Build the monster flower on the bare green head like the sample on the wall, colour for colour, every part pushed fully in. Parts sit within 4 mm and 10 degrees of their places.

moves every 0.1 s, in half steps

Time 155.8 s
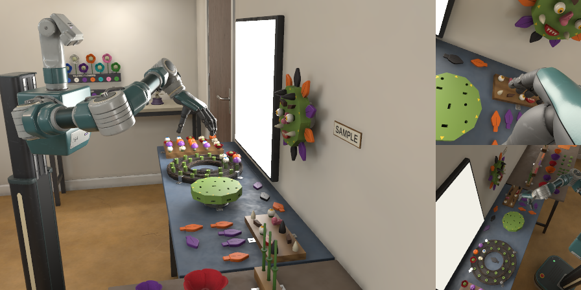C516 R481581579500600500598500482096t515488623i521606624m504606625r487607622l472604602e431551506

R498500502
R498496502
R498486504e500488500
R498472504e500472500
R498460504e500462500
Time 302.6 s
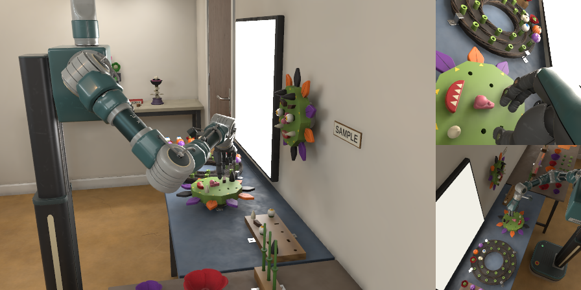C516 R504622584499600499513501599029t515525624i524569626m507569625r490540564l479539559e469582488

R570524410500560500500r500500502l500500501
R576560406500564498500r500500502
R576582406500566498500
R574584408500562498500
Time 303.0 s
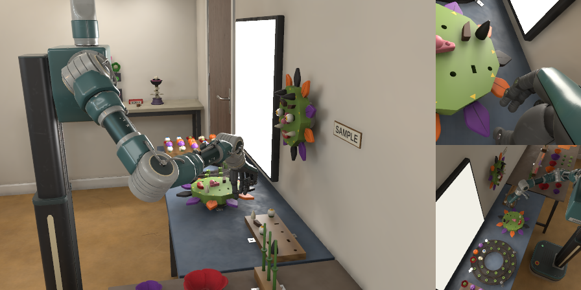C516 R520635563499600500557501582029t515525624i524569625m507569625r490540566l478539559e461583477

R562574422498552498500
R546558440498540498500
R524532470500524498500
R506510492
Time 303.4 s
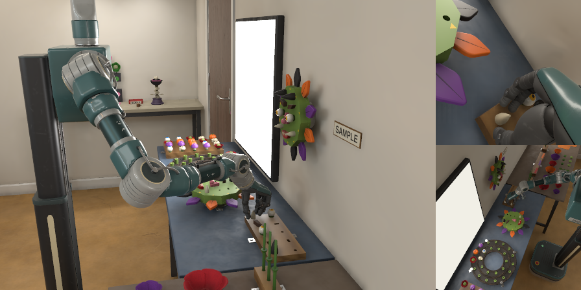C516 R529645552500600500576500566029t515525624i524569625m507568625r490540566l478539559e455587476

hold
hold
hold
R496502502498500500500t500503500i500497500m500497500
R496506502t500505500i500495500m500495500
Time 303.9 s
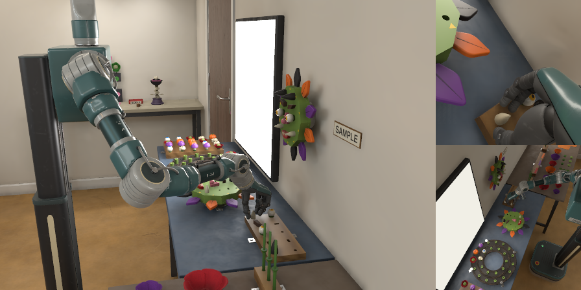C516 R529645552500600499575500566028t515526624i524568625m507568625r490540566l478539559e455587476

Rt500505500i500495500m500495500
Rt500505500i500495500m500494500
Rt500504500i500495500m500494500
Rt500504500i500495500m500494500
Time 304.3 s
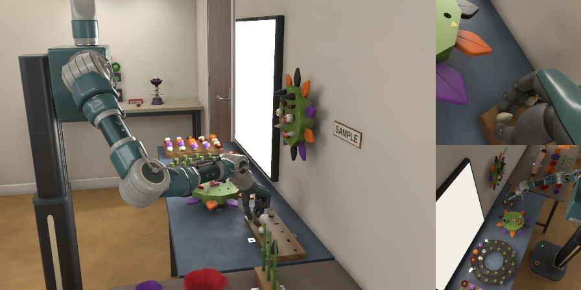C516 R528646552500600499575501566015t515532625i524562626m507561626r490540566l478539559e455587476

Rt500505500i500494500m500494500
Rt499500500i500494500m500499500
R498494500i500494499
R498490500t500506498i499498499m499496498
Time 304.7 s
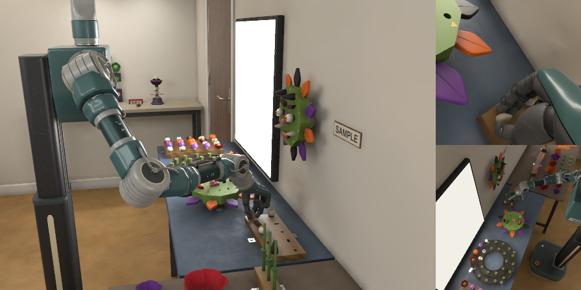C516 R528645552500600499575501566011t514531625i524556626m507558626r490540566l478539559e455587476

R498482502t502513496i499498498m499494497r500500498l501501498
R494474504t502512497i499499499m500495498r500500497
R484458516t502512497i499496499m500495498l501500497
R472442532t501511497m500494498r500500497l501500497e510490496
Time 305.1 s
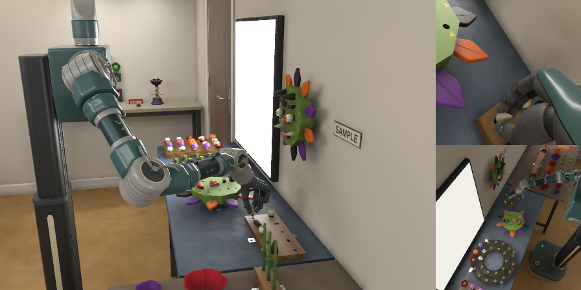C516 R527640553500600499576501566008t516534624i524557626m506557626r490540563l479540557e456586475

R450432558t500511497i499494498r500500497
R430428580m500493497l500500498
R418430596t500513496i499493498r500500497l500500498
R416434600t501515495i499494497m499492496l500500498
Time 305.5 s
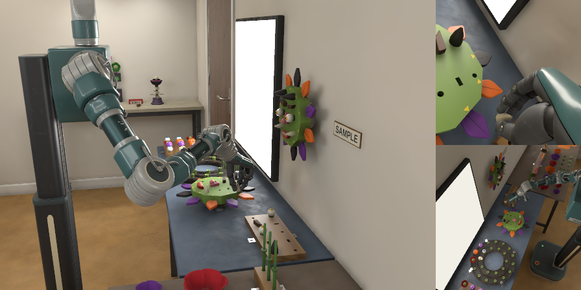C516 R514625569500600499576500565008t516534625i524556625m507557626r490540560l479539554e458588480

R414450600r500501497l500501498
R416470598l500501498
R416506598i498494498r500501498
R418536596
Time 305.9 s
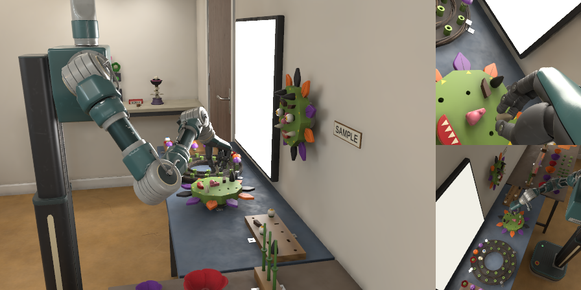C516 R496619590500600499576501565007t516535624i524556625m506557626r490541557l479541552e459595497

R428552582t500514495r500501499l500501499
R444550562e478524544
R468530534e488512522
Rr499502499
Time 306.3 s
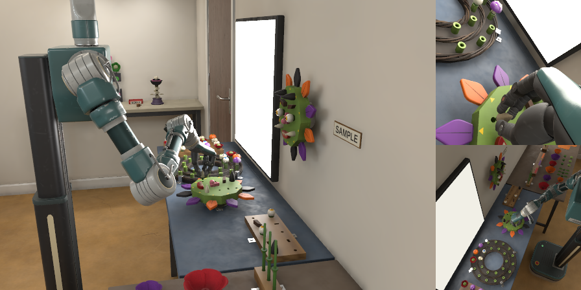C516 R485628603500600499576501566007t516535624i524556625m505557626r490542556l478541551e455601508

hold
hold
R498500502
R498504504496500500500
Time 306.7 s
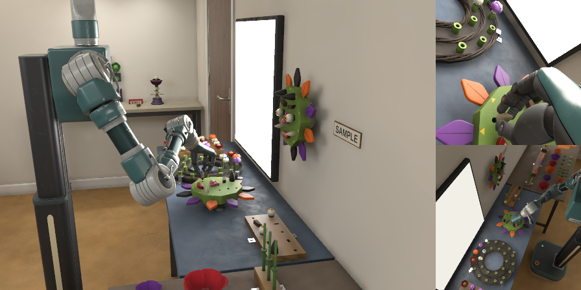C516 R485629603500600499576501566007t516535624i524556625m505557626r490543556l478542551e454601508

R498508504490500498500
R498508504
R498506502
R498506502
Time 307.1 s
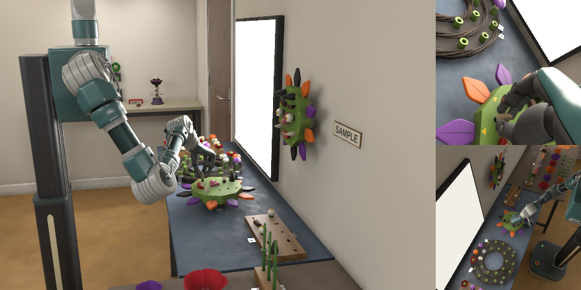C516 R485630604501600495575503566007t516535624i524556625m505557626r490543556l478542551e455601510

R498506500t499514495
R498506502
R498508502
R498510502
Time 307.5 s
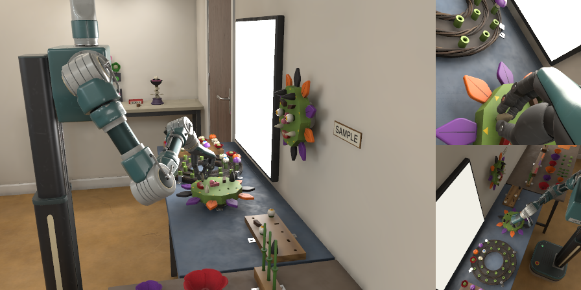C516 R485632604501600495576503565007t515535624i524556625m505557626r490543556l478542551e454602510

R498508502
R498508502
R498508502
hold
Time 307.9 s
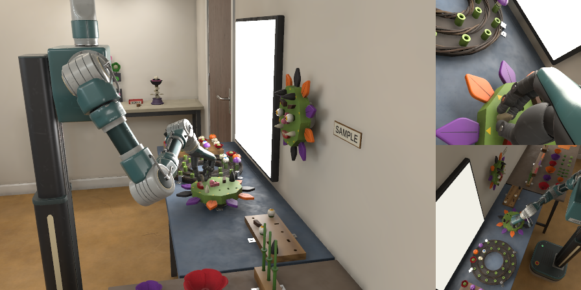C516 R485633604501600495575503566007t515535624i524556625m505557626r490543556l478542551e454602509

R498504500
R498500502
hold
hold
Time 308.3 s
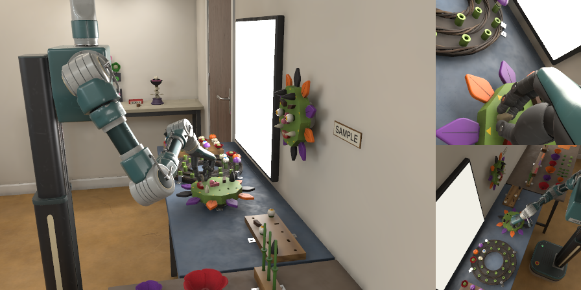C516 R485633604501600495576503565007t515535624i524556625m505557626r490543556l478542551e454602510

R498500500
hold
hold
Rt499508498i499496499m500495498
R498498500t500501500i500499500m500499500
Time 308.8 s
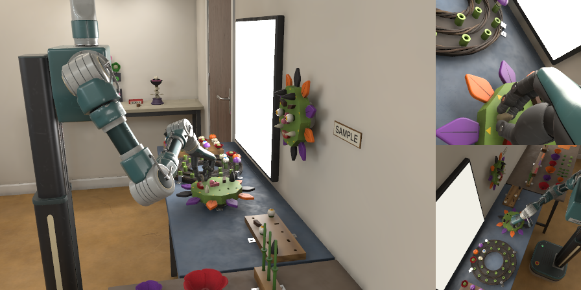C516 R485633604501600495575503566007t515535624i524556625m505557626r490543556l478542551e454602509

Rt500499500i500501500m500501500
Rt500499500i500502500m500502500
Rt500498500i500502500m500502500
Rt500498500i500503500m500503500
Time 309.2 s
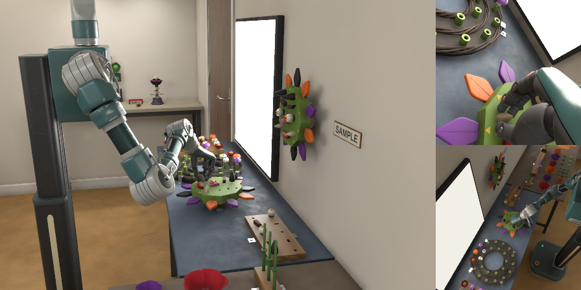C516 R485633603501600495576503565011t515533624i524558625m505559626r490543556l478542551e454602509

R498500502t500493500i500509500m500509500r500498502l500499502
R498498502t500494500m500508499r500499504l500499503
R498490502t500496500r500498507l501497504
R500478500m501501500l501499505
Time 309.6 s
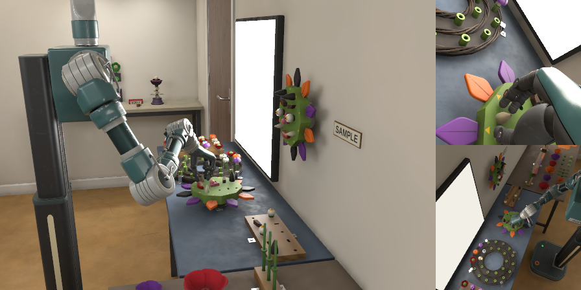C516 R485632603501600495576503565026t515527624i524567625m506567625r490541560l478540554e454602509

R508462488500502500500m501500500r500500504
R522452470500504500500r500500502l500500503
R540458444500508500500r500500502
R556470420502512500500l500500502
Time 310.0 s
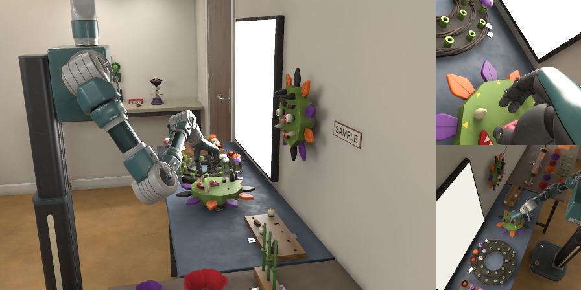C516 R490624597501600495578503563026t515527624i524567625m506567625r490541564l478539558e457599505

R566484406502516500500r500500502
R570494400502516500500r500499501l501500501
R572504398502516500500e494466416
R572514398502516498500e490466420
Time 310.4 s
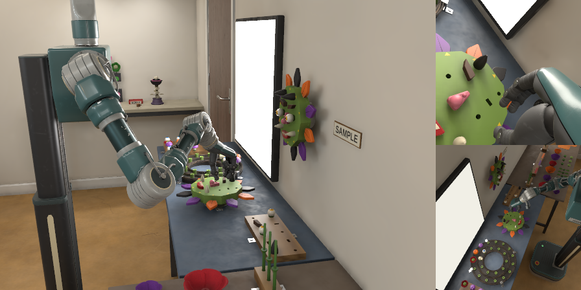C516 R505622576500600497584502554026t515526624i524567625m506567625r490540566l479539560e456594488

R572536400500516498500e482472430
R570556400502516500500
R572572400502516500500
R568580404502516500500
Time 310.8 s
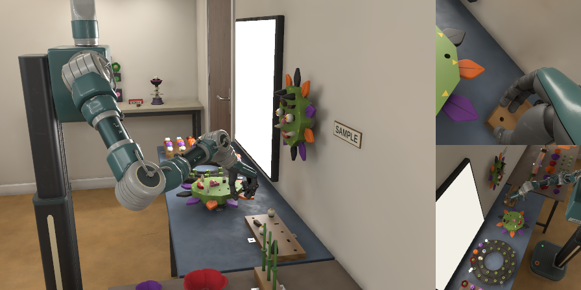C516 R521633554499600499590501543026t515527624i524567625m506567625r490540566l479539560e452589475

R556570420500514498500
R542554440500510498500
R522530468500506498500
R506510490
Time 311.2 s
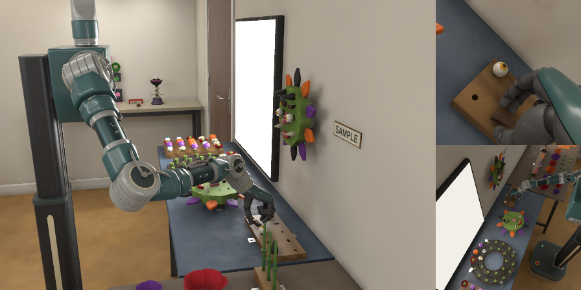C516 R531645540500600499593501536026t515527624i524567625m506567625r490540566l479539560e450588473

hold
hold
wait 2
R496500502t500505500i500495500m500495500
R496502500
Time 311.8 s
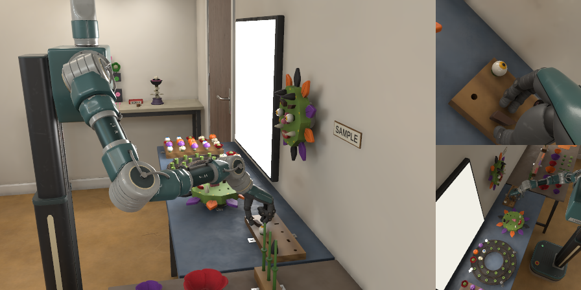C516 R531645540500600499593500536024t515527624i524567625m506567625r490540566l479539560e450588473

R496502500t500505500i500495500m500495500
Rt500505500i500495500m500495500
Rt500504500i500495500m500495500
Rt500505500i500494500m500495500
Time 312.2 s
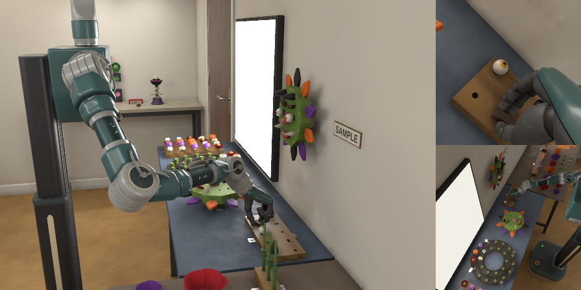C516 R531646540500600499593500536011t515534625i524560626m506560625r490540566l479539560e449588472

Rt500505500i500494500m500495500
Rt500503499i500498499m500498499
Rt501508497i499496498m499497498r500500499l500500499
Rt501514495i498494497m499495497r500500497l500500497
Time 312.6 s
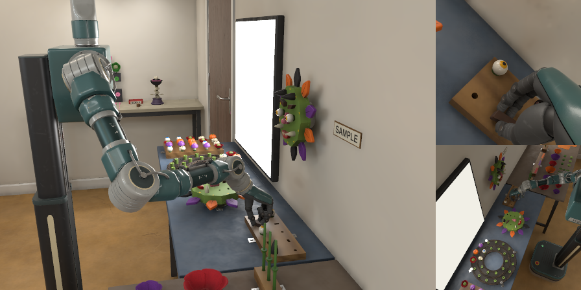C516 R531646540500600499593500536009t515534625i524558626m506558626r490540566l479539559e449588473

R498496502t502515495m499494497l501500497
R498490502i498492497m500493497r500500497
R498480502502500500500r500500497l501501497
R496472504
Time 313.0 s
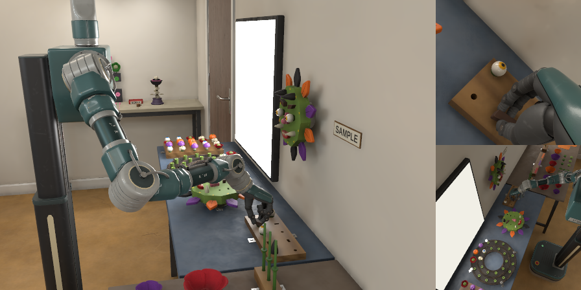C516 R531644540500600500593500536007t515536624i523558625m506558625r490540562l479539556e450587472

R490458518r500500497
R482444538t501514495r500501497l500500498
R468436568
R456438592r500501498l500500498e526514540
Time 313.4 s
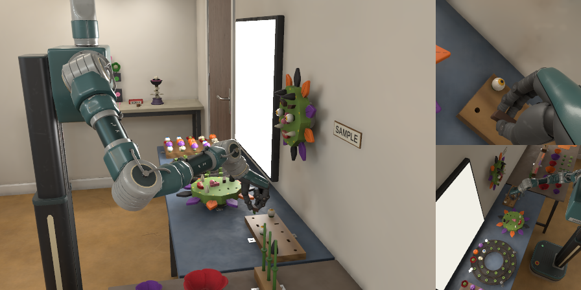C516 R527633547500600500593500536007t515536624i523558625m506557625r490541559l479540553e452588474

R446450606
R444466612
R444486614r500501499l500501499
R446500610
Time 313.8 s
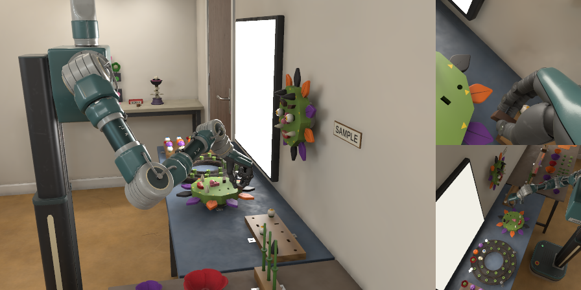C516 R516626571500600500593500536007t515536624i523558625m506557625r490541557l479540552e456594489

R454512594
R464518572r499501499l500501499
R478514540
hold
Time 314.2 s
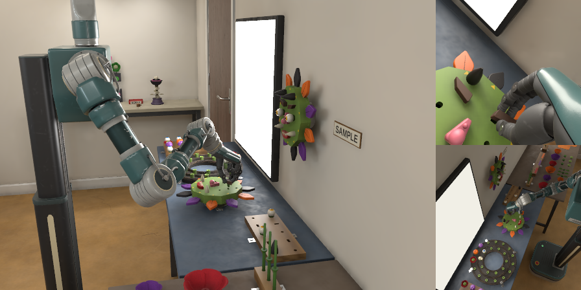C516 R508628586500600500593500536007t515536624i523558625m506557625r490542556l478542551e456599502

hold
hold
hold
R498502502
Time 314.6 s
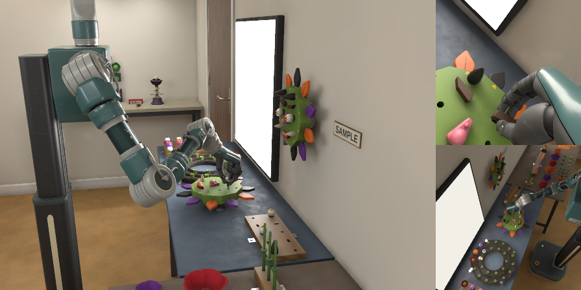C516 R508629586500600500593500536007t515536624i523558625m506557625r489542556l478542551e455599501

R500506502500500498500
R500508502e502496496
R498506502
R498506502
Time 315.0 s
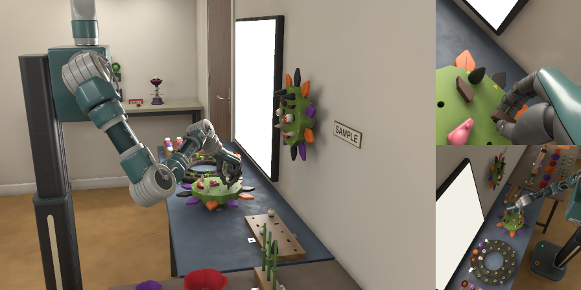C516 R509630586501600500593499536007t515536624i523558625m506557625r489542556l478542551e456599501

R498508502
R498506502
R498506502
R498508502
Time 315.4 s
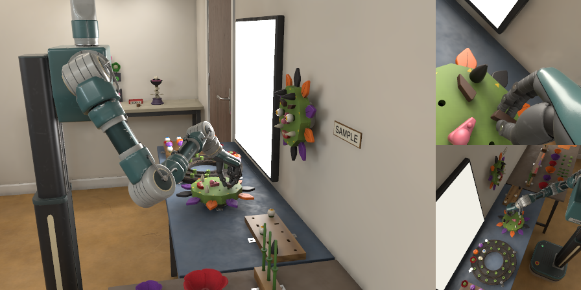C516 R509632586501600500593499536007t515536624i523558625m506557625r489542556l478542551e455599501

R498508502
R498508500
R498508500
hold
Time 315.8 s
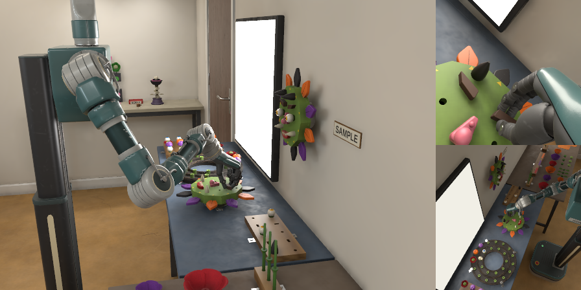C516 R509633586501600500593499536007t515535624i523558625m506557625r489542556l478542551e454600501

hold
Rt501511497i499495498m499495498
R498500502t500504499i500498499m500498499
Rt500499500i500501500m500501500
Rt500499500i500501500
Rt500498500i500502500m500502500
Rt500498500i500502500m500503500
Rt500494500i500506500m500506500r500499501l500499501
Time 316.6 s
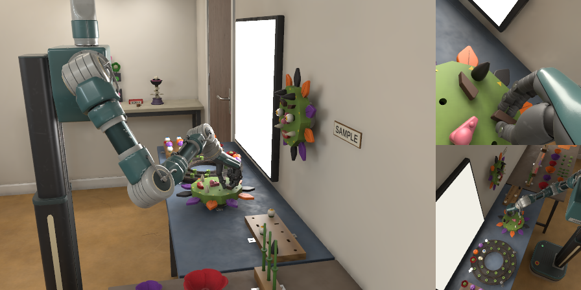C516 R509633586501600500593499536012t515533624i524560625m506560625r489542556l478542551e454600501

R496498500t500487500i500511500m500511500r501497503
R496488500t501486500r500498506l501498505
R498478498t500492500i500506500r500499505l501499504
R504468486500494500500t500499500l501499506
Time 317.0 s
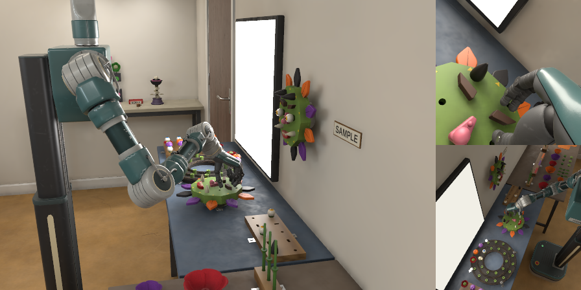C516 R508631586501600500593499536035t515520624i524570625m506570625r490540561l478540555e455599501

R512462466500486500500t500502500r500500502
R522470434500474500500r500500502l501499504
R530484408500464500500r500500502l500500502
R536492390500458500500t500501500r500500502
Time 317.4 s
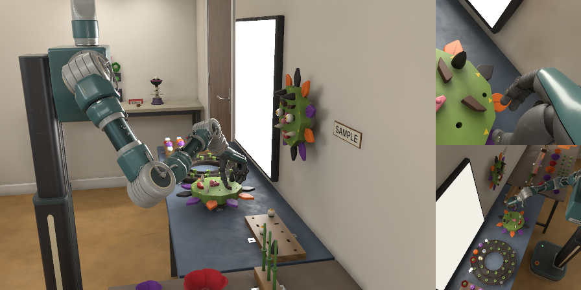C516 R513626573500600500585500552034t515522624i524571625m506571625r490540564l479539559e457592486

R538496384500456500500r500500502
R540500382500456500500
R540500382500454500500
R540498382500454500500
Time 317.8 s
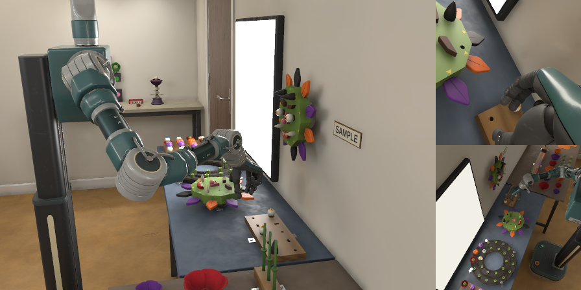C516 R522626547500600500564500577033t515523624i524571625m506571625r490540566l478539559e455576465

R540498382500456500500
R540500384500456500500
R540504384500454500500
R538520386500454500500
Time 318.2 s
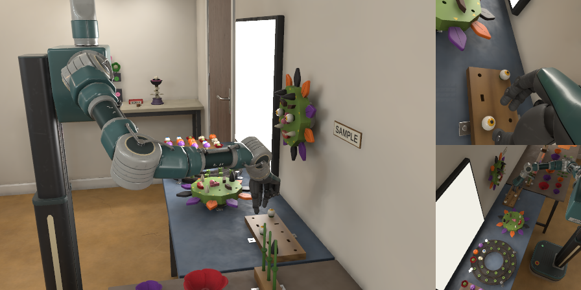C516 R532626521500600500536500593033t515523624i524571625m506571625r490540566l478539559e455567458

R536538392500456500500
R528558412500462500500
R520570434500472498500
R510570464498484498500
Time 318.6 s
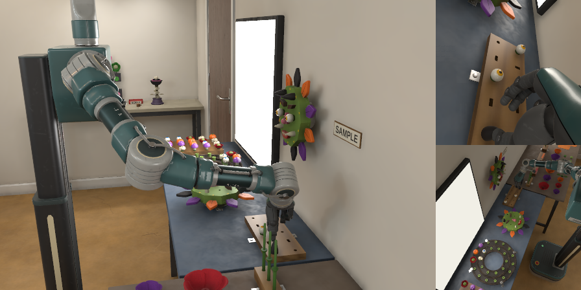C516 R538637501500600501510499600033t515523624i524571625m506571625r490540566l478539559e461570465

R502554486
R496530498
hold
hold
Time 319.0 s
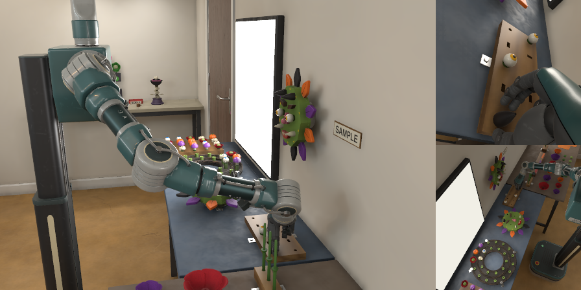C516 R539645500500600500507500600033t515523624i524571625m506571625r490540566l478539559e463573469

hold
R498500500t500505500i500495500m500495500
R498502500498500502500
Rm500495500
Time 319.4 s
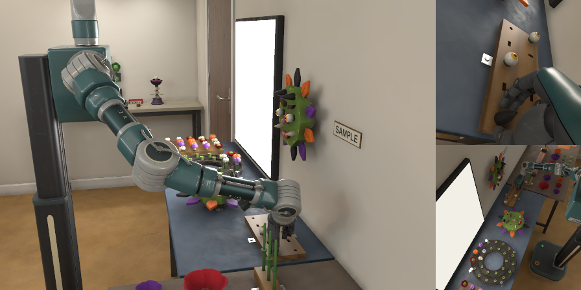C516 R539646499500600499507501600025t515527624i524567625m506567625r490540566l478539559e463573469

Rt500504500i500495500m500495500
Rt500504500i500495500m500495500
Rt500504500i500495500m500495500
Rt500504500i500495500m500495500
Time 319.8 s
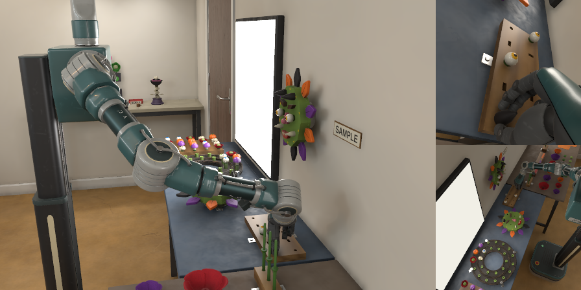C516 R539645499500600499507501600017t515530625i524562626m506562626r490540566l478539559e463573470

Rt500502499i500499499m500499499
Rt500508498i499497499m500497499r500500499l501500499
Rt501513496i499495498m500495497r500500497l501500497
R498494502t501515495i499494498m499494497
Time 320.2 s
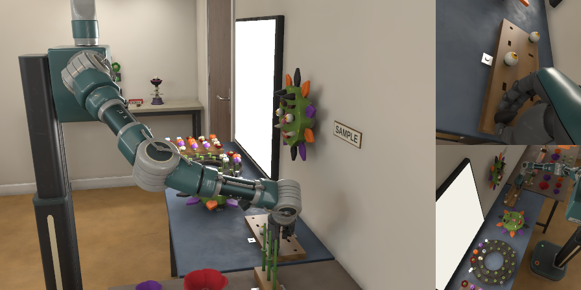C516 R539645499499600499507501600015t515531624i524562625m507561625r490540564l479539558e463573470

R498488502t501514496i499492498m499493497r500500497
R498482502r500500497l501500498
R496474504l501501498
R492458518r500500497l500500498
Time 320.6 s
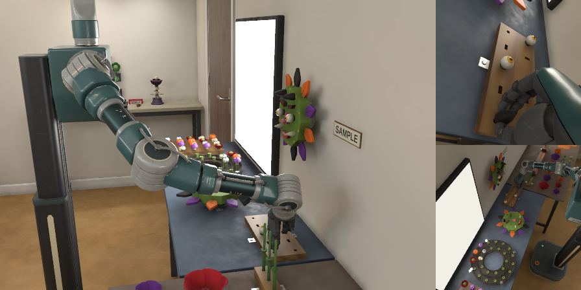C516 R539641500500600499507501600014t515531624i524561625m506561625r490540561l479540555e463572468

R488446538r500501497l500500498
R480438568e494480480
R472438594r500501498l500501498
R468448612
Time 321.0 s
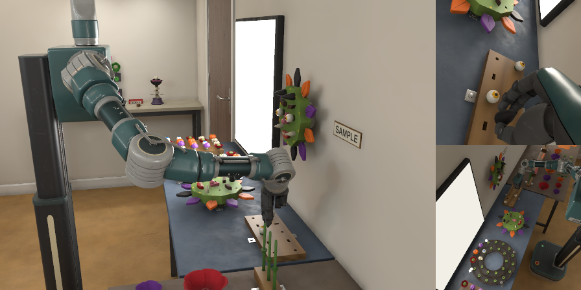C516 R535629515500600499507501600014t515531624i524561625m506560625r490541558l479540553e461568464

R466462620
R466478622r500501499l500501498
R466492622
R466498622
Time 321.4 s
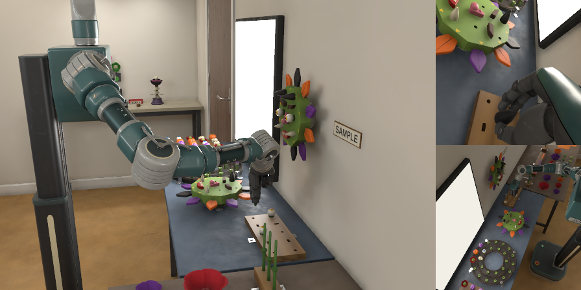C516 R528625541500600499507501600014t515531624i524561625m506560625r490541557l478541551e464571468

R466498624r500501499e526522546
R466498624e528520552
R466498622
R466504620
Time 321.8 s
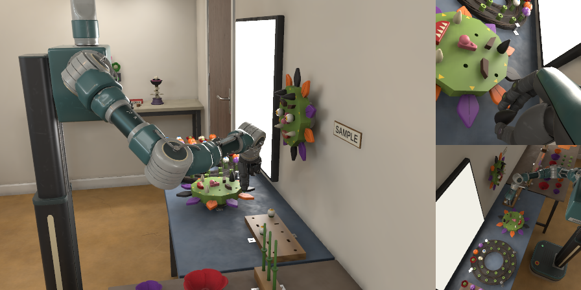C516 R521625568500600499507501600014t515531624i524561625m506560625r490542556l478541551e469576480

R468508614
R472514596
R478516574
R488512540
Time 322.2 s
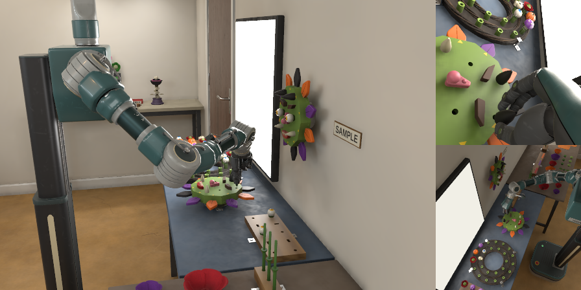C516 R516628587499600499507501600014t515531624i524561625m506560625r490542556l478541551e473581493

R494504514
hold
hold
hold
